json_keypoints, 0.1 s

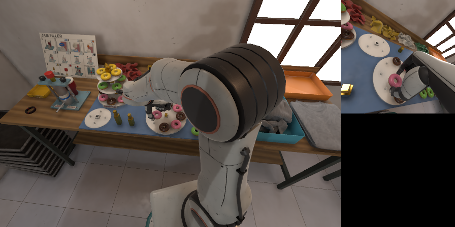R 556 87 95, 0 -1 -100, 70 -71 0, 31, tips 22 29 177, 22 100 178, 9 62 97, -14 58 86, -31 57 78. Base. Camera 16 139 725, 63 -15 -76, -23 -97 0
{"arm": {"points": [556.4, 87.2, 214.7, 537.9, 104.7, 94.7, 573.9, 68.5, 94.7], "thumb": [21.9, 29.0, 176.7], "index": [21.5, 100.2, 178.4], "middle": [9.2, 62.3, 96.8], "ring": [-14.0, 58.1, 86.1], "little": [-30.5, 56.9, 77.9]}, "base": [0.0, 0.0, 0.000]}

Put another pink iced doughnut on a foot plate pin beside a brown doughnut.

{"arm": {"points": [546.5, 103.6, 209.0, 528.4, 120.9, 89.2, 562.5, 86.9, 88.8], "thumb": [22.1, 31.1, 176.1], "index": [21.8, 97.5, 177.9], "middle": [9.2, 62.3, 99.4], "ring": [-14.0, 58.1, 87.1], "little": [-29.5, 56.4, 79.5]}, "base": [0.0, 0.2, 0.000]}
